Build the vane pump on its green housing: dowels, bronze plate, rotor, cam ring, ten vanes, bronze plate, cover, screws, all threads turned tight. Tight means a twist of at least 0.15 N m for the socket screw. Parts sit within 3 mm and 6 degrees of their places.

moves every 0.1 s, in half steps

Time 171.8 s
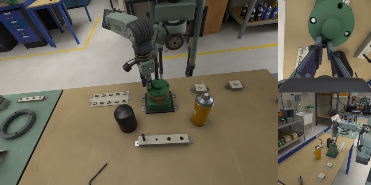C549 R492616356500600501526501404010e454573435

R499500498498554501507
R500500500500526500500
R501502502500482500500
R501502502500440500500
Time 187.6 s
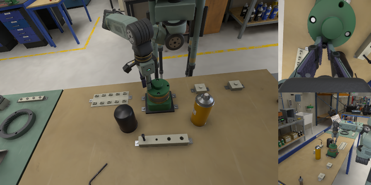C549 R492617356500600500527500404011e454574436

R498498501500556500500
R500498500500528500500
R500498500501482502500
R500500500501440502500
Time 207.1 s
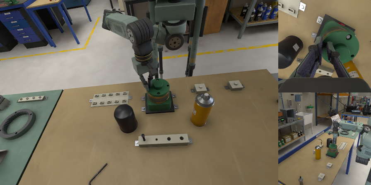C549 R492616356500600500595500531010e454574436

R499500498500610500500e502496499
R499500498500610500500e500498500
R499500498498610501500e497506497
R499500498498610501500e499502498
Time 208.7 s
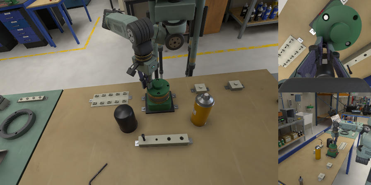C549 R492616356500600500571500430009e454574436

R500500500500510500500
R500500500500520500500
R500500500500524500500e497506497
R500500500500524500500e492520491
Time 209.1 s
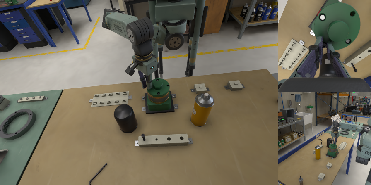C549 R492616356500600500561500421009e454573436

R500500500500522500500
R500500500500520500500
R500500500500512500500
hold
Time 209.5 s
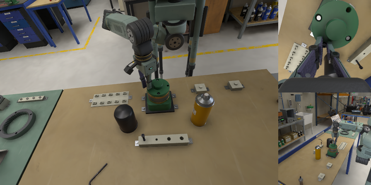C549 R492616356500600500552500414009e454574435

hold
R499500498500524500500
R499500498500550500500e500498500
R499502498498562501500e497508497
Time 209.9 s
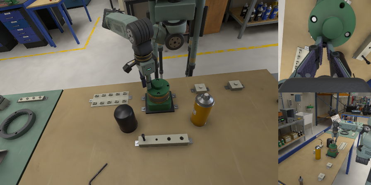C549 R492616356500600500532500405009e454573436

R499502498498558501510
R500500500500490500508e500498500
hold
hold
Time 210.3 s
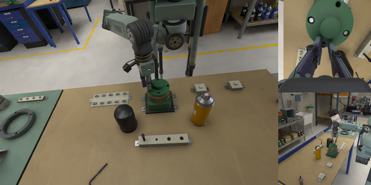C549 R492616356500600500531500405016e454574435

hold
hold
R499502503502474499500
R499502503502448499500
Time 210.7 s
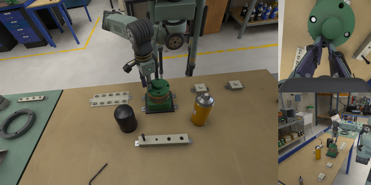C549 R493616356501600500541500409016e453575435

R498502501501434502500
R498502501501436502483
R500502500500454500500
R500500500500474500500
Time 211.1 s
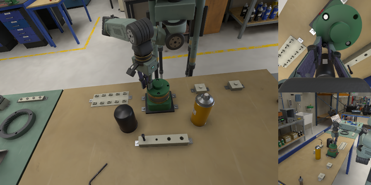C549 R492617356500600500572500431012e451580432

R500500500500488500500
hold
hold
R499500503500502500500
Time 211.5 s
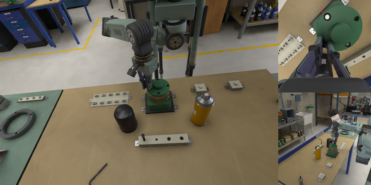C549 R492617356500600500574500433010e451581432

R499500503500510500500
R498500501500518500500
R498500501500524500500
R498500501500526500500
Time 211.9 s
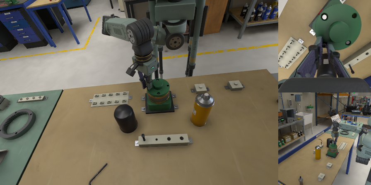C549 R492616356500600500566500425010e451579433

R498500501500526500500
R498500501500524500500
hold
R498500501500508500500
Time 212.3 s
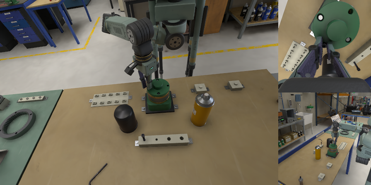C549 R492616356500600500557500418010e452577433

hold
hold
R498500501500502500510
R498500501500502500507
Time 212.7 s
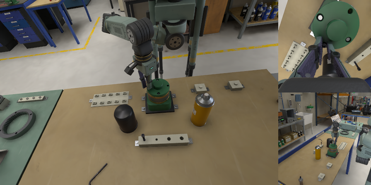C549 R492616356500600500556500417013e452577434

hold
hold
R500498500
R500486500
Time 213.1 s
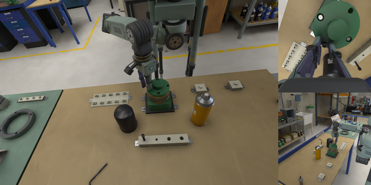C549 R492616356500600501556501417017e452577434

R499472498500498500500
R499462494500492500500
R499460487500482500511
R497466477500468500500
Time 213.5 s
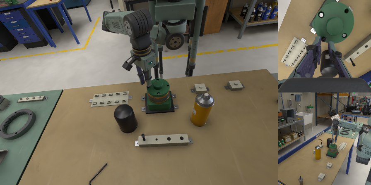C549 R492609354500600500563500422018e453575432

R494476467500454500500
R494486457500444500500e501524447
R494492450500438500500
R493498449500434500500e510510452
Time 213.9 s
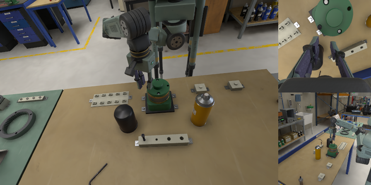C549 R490606345500600501589500453028e454578422

R491502449500432500500e514494463
R491504449498434501500
R491506449498434501500
R493510449500434500500e515498465
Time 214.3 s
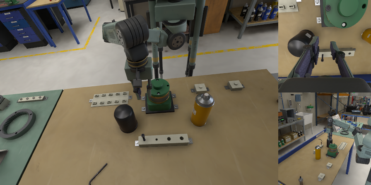C549 R489607335500600501600500499028e457579413

R494512450500434500500e518494466
R494512450498434501500e514506463
R491514449498432501500
R492516451500434500500
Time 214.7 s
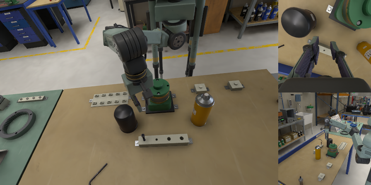C549 R487609324500600501589500545028e460580405

R492518453500434500500e518500470
R492520453497434499500e518496472
R492518453498434501500
R492522453500434500500
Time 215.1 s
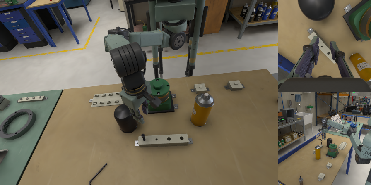C549 R485613315500600501559499581028e464582398

R491526456500434500500
R494530461497436499500
R494530466498440501500
R496530471498448501500
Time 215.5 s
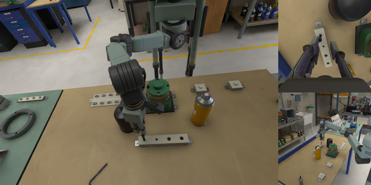C549 R484619307500600501519499598028e467586391

R497528477500458500500e508506488
R498526486500474500500e504496498
R499520492498486501500e499496503
R499512498e496502502
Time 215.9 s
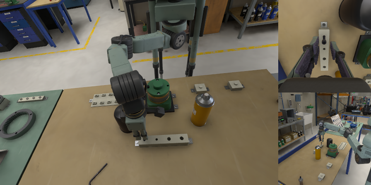C549 R484624304500600500501500600028e468587389

Re497500503
hold
hold
R502512499
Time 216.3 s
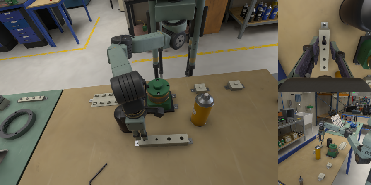C549 R483625304500600500501500600028e467587390

R502522499
R500526500
R500522500500500500472
R500512500
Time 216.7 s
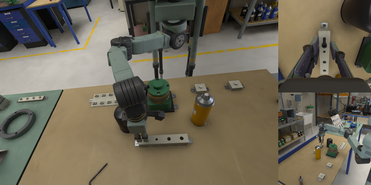C549 R484629304500600500501500600025e466589390

R500504500
hold
hold
hold
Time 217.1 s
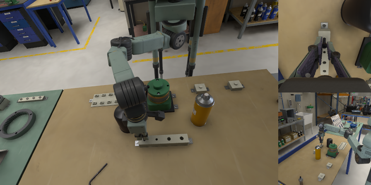C549 R484630304500600500501500600011e466589390

hold
hold
R500498500
R500486500
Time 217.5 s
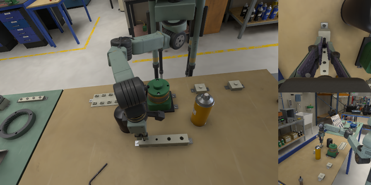C549 R484629304500600500501500600010e466589390

R500470500
R501454502
R503446503500496500500
R511446506500486500500
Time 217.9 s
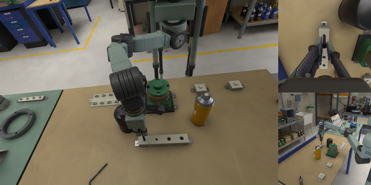C549 R484620304500600500499500600010e468585390

R522450510500472500500
R532458519502458499500
R542458525502448499500
R546460535500440500500
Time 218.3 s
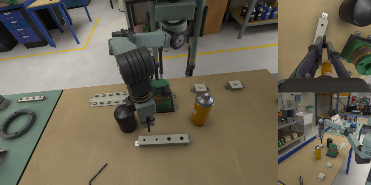C549 R491611309500600500468500595010e470581390

R546462539500438500500
R546462545502436499500
R547464547502436499500
R545466552502434499500
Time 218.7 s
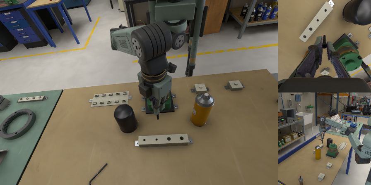C549 R501603318500600500429500571010e469578393

R541470554502434499500e492476527
R538472557502434499500e492474532
R535472561502434499500e489486529
R533476564501434497500
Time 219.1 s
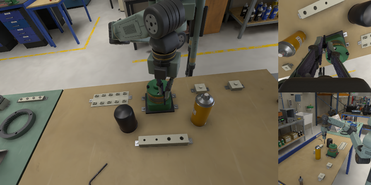C549 R509597330499600500405500530010e467575399

R527478567502434499500
R523482568502436499500e484498529
R519486568502438499500e484490538
R515492568502440499500e480496539
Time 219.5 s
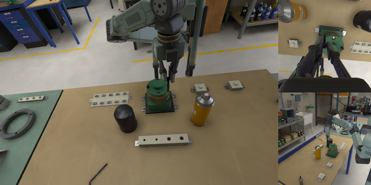C549 R513594344500600500401500485010e463574405

R508498564502444499500e480502535
R504508555502454499500e481508530
R501514543502464499500e482514523
R499518529502478499500e485516515
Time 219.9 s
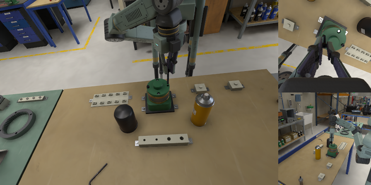C549 R514595355500600500411500455010e459576411

R498520516502490499500
hold
R501506502
R502500499500500500500
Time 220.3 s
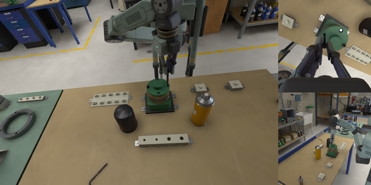C549 R514598356500600500412500453010e458578413

R500500500
R500500500
R500506500
R500510500
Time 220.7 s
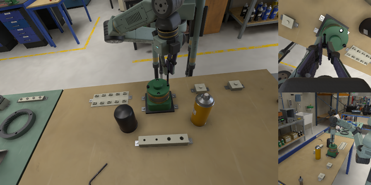C549 R514598356500600500412500453010e457578413

R499512498
R500512500
R502512499
R502512499
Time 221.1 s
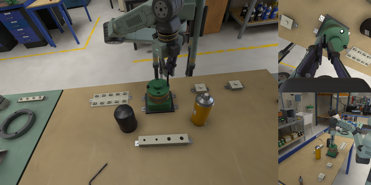C549 R514601356500600500412500453010e457580413

R500512500
R500512500
R500510500
R500510500
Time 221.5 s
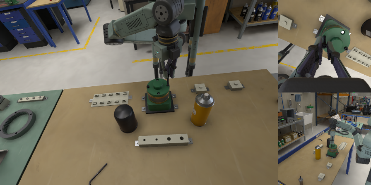C549 R515603356500600500412500453010e456581412

R500512500
R500512500
R500512500
R498512501
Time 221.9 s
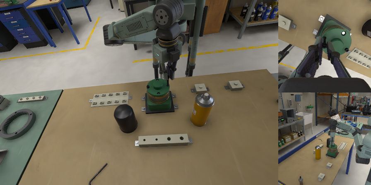C549 R514606356500600500412500453010e456582413

R498512501
R500512500
R500512500
R500512500
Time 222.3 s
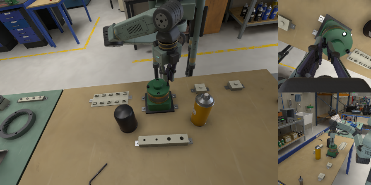C549 R514608356500600500412500453010e455584413

R500512500
R500512500e498500505
R500512500e498494510
R500510500e499492512
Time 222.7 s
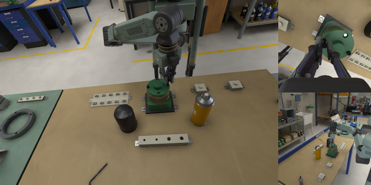C549 R514611356500600500412500453010e454584414

R500512500e498496510
R500512500e498496510
R500510500e500492509
R500510500e499492512
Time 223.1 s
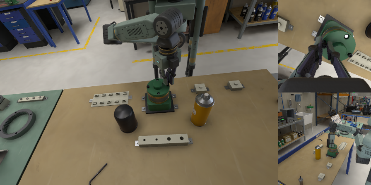C549 R514613356500600500412500453010e454583416

R498512501e499498507
R498512501e496504506
R500512500
R501512502
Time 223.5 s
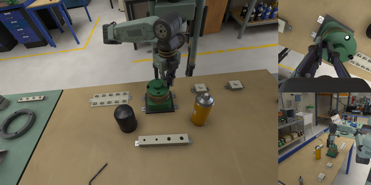C549 R514616356500600500412500453010e454583417

hold
R500500500
R501500502
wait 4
R502500504500528500500
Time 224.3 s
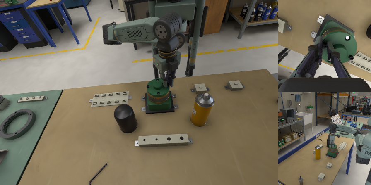C549 R514616356500600500412500453010e454583417

R502500504500558500500
R502500504500584500500
R502500504500594500500e514446533
R502500504500602500500e513458525
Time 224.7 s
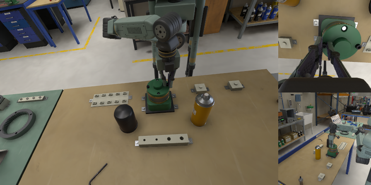C549 R514616356500600500400500504010e455576422

R502500504500600500500e508476514
R502500504502600499500e504494500
R502500504502600499500e500504496
R503500503500602500500e501500497
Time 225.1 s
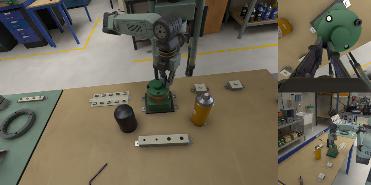C549 R514616356500600500426500567010e456574423

R503500503500602500500e500502496
R503500503500590500500e503494501
R503500503502574499510e503494503
R503500501502550499507
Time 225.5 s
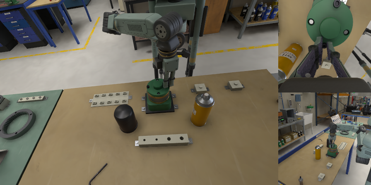C549 R514616356500600500481500598011e457573423

R503500501500524500500
R500500500500484500500
R498500501500446500500
R499500498502416499500
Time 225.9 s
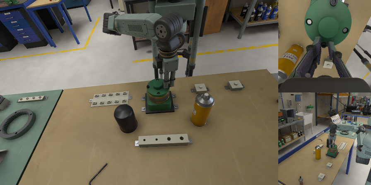C549 R514616357500600500474500597017e456575422

R500500500500400500500
R500500500500396500500e492532482
R500502500500394500500e496516491
R499500498500396500500e499502498
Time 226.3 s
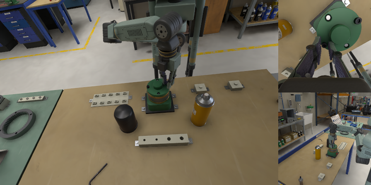C549 R514616356500600500417500555017e454582418

R499502498500394500500e500498500
R497502497500394500500e500504496
R499502498500394500500e502498499
R499500498500406500500e500506496
